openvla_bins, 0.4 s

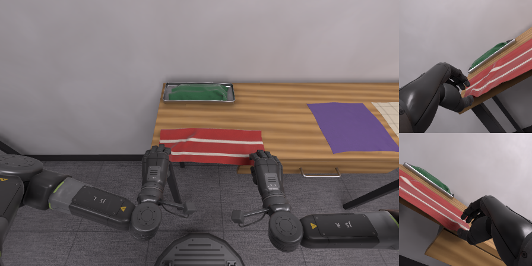R 178 101 588, 0 -9 100, 0 -100 -9, 20, tips 15 29 124, 21 64 125, 4 64 125, -13 65 122, -28 67 109. L -109 85 600, 1 -10 100, 0 100 10, 21, tips 15 -29 124, 21 -65 125, 4 -64 125, -13 -65 121, -27 -67 109. Base. Head 0 50. Camera 1378, 0 -61 -79

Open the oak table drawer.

128 138 116 128 128 128 55 128 128 128 128 128 128 128 128 128 128 128 128 128 128 128 128 138 116 128 128 128 54 128 128 128 128 128 128 128 128 128 128 128 128 128 128 128 128 128 128 128 128
